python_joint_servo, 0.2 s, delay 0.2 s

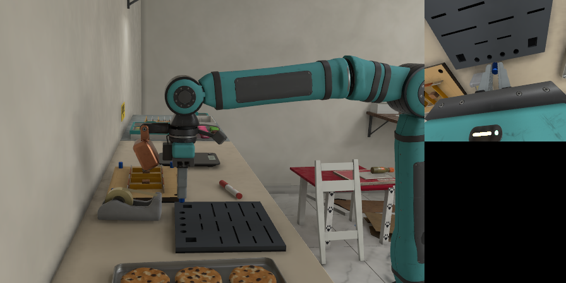R joints 19 2 95 0 83 0, 643 -199 86, 0 0 -100, 33 94 0, 12. Base. Camera 999 682 404, -43 -88 -20, -90 43 3
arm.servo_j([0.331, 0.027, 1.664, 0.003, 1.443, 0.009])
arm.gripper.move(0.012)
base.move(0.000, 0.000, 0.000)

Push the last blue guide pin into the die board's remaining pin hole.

arm.servo_j([0.518, 0.050, 1.636, -0.002, 1.449, -0.178])
arm.gripper.move(0.000)
